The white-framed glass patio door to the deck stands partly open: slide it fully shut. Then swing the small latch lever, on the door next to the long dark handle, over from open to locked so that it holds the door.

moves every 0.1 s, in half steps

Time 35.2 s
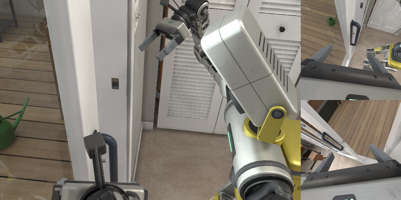C539 R503615450433556450455523586110e562644512 L481613327482568571598515510110e536627264

R500500500500500500460
R498506488500500500460
R497514471503502499460
R495522447506504500481
R494530429508504501500
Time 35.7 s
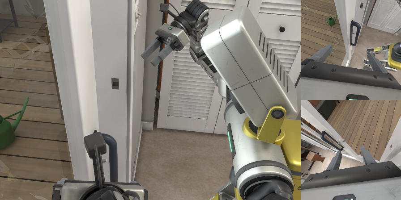C539 R502618442433557453456520588058e558643511 L481613327482568571598515510110e536627264

R493538413509506499500
R494544405510506497500
R494544401509506499500
R494544401509506499500
R494544401509506499500
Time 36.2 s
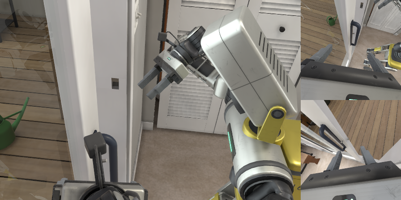C539 R500630417431562462462513592058e535638498 L481613327482568571598515510110e536627264

R494544401509506499500
R492544400509506499500e427458413
R489544401509506499500e439454409
R484544404510506497500e445464401
R480544404510506497500e455464401
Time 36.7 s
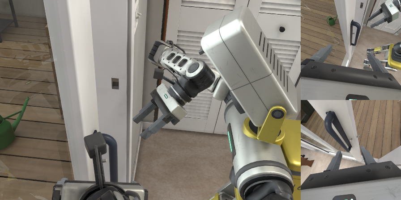C539 R497642390430566473468505595058e515628474 L481613327482568571598515510110e536627264

R467546410509506499500e469468410
R452546419509504499500e476488420
R441542436
R434536455
R442528473500500500500
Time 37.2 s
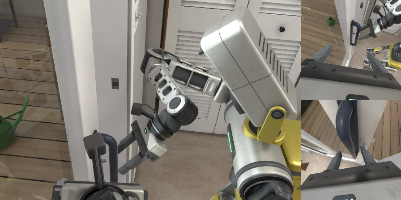C539 R483653372429567478471500596058e509626455 L481613327483568571598515510110e536628264

R456522485
R472514493498500499500
hold
hold
hold
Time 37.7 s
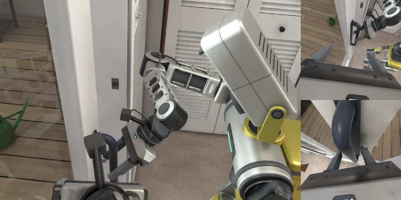C539 R478656371429567478471500596058e508628454 L481613327482568571598515510110e536628264

R500500500500500500460
R500500500500500500460
R500500500500500500466
hold
R500500500
R500500511500502500500
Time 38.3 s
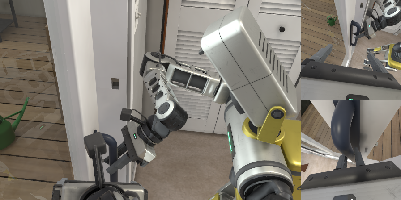C539 R478656371429567478471500596022e508629454 L481613327483568571598515510110e536628264

R502500529500504500500
R504500555500508500500
R507500587500512500500
R510500618500516500500
R510500637501520498500
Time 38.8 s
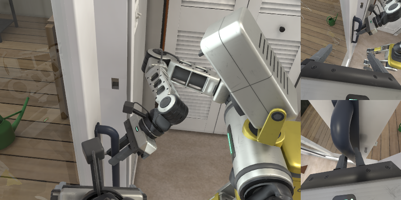C539 R479656381428566481474500597022e511630464 L481614326483567572598515510110e536628264

R509500646501522498500e548506607
R509500641501522498500e558502604
R507500634500520500500
R507500625500520500500
R505500624500520500500
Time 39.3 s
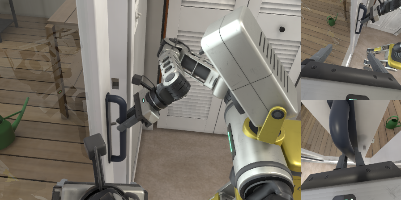C539 R482656413426567491488500599022e525632489 L481614327483568571598515510110e536627264

R505500624500520500500
R505500629501522498500
R506500633501522498500
R503500628500522500500
R501500617500522500500
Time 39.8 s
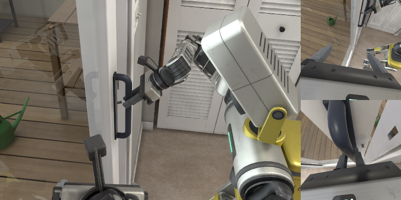C539 R485656441426567501501500600022e549637507 L481613327482568572598515510110e536627264

R499500594500516500500
R497500572
R496500548
R496500533
R495500524
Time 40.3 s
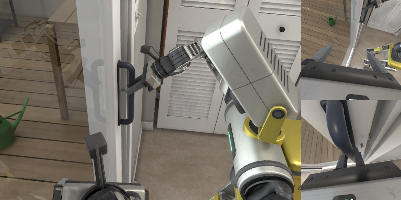C539 R487656457426567505507500600022e565639512 L481613327482568571598515510110e536627264

R494500521
R494500521
R494500521
R493500523
R493500523
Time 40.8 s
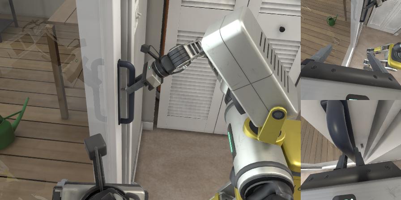C539 R487656458426567505506500600022e567639513 L481613327482568571598515510110e536627264

R494500521
R494500521
R494500521
hold
R494500521
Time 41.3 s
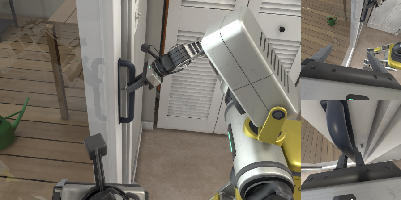C539 R487656459426567504506500600022e568639513 L481613327482568571598515510110e536627264

hold
R493500523
R494500526
R495500528
hold
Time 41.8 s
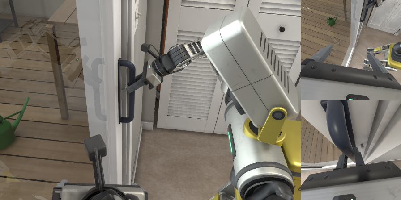C539 R487656460426567504505500600022e569639513 L481614327482568572598515510110e536627264

hold
R491502518501508503540
R486504509502508507540
R482510491499502513528
R480508490500500515500
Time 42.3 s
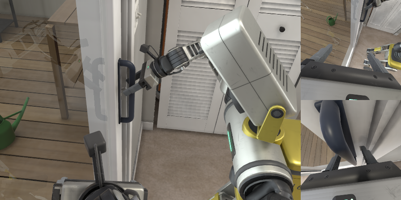C539 R484657461423563507509500600071e568640513 L481613328483568571598515510110e536627264

R480510496500500515500
R482514502501500513500
R491518501
R498520499
R500520500
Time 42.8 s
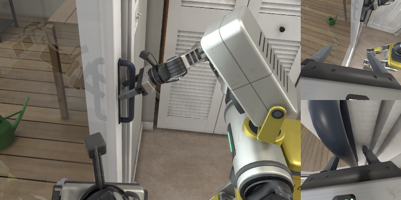C539 R481661460418556507508500600071e569642513 L481613327482568571598515510110e536627264

R500520500
R500520500
R500516500
hold
R500506500
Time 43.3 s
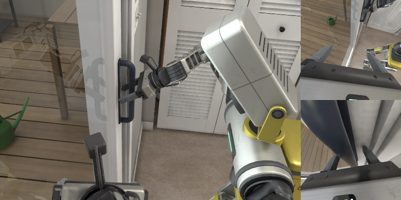C539 R481664460417556507509499600070e569642513 L481613327482568571598515510110e536627264

hold
hold
R504484500
R513460499498500495500
R529434497499500491500e503478499
R545426494499500487500e500472500
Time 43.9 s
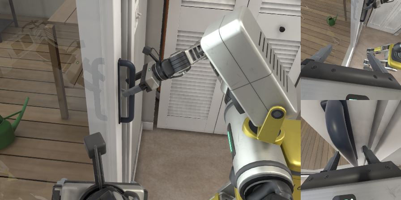C539 R485654460420559507509500600071e569640513 L481613327483568571598515510110e536627264

R558428495500500485500
R567434494498500484500
R576444493498500484500
R578454492500500485500
R567468494501500487500
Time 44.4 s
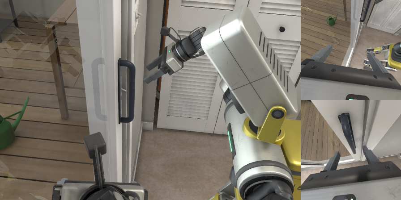C539 R504639458428570506508500600071e570634513 L481613327483568571598515510110e536627264

R551482496499500491500
R529492498
hold
hold
hold
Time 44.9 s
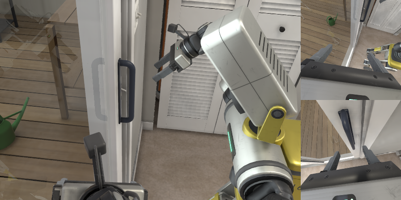C539 R509637458430572506508500600071e571633513 L481613327483568571598515510110e536627264

hold
hold
R500500500501500498500
hold
hold
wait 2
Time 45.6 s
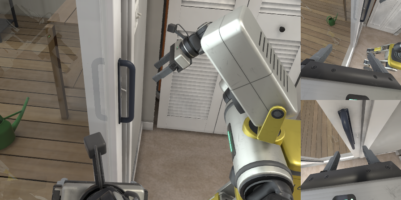C539 R509637458431572506508500600071e570633513 L481613327482568571598515510110e536627264

hold
hold
hold
hold
hold
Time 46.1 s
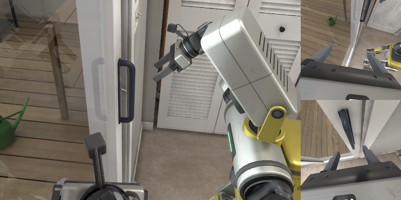C539 R509637458431572506508500600071e570633513 L481613327482568571598515510110e536627264

done
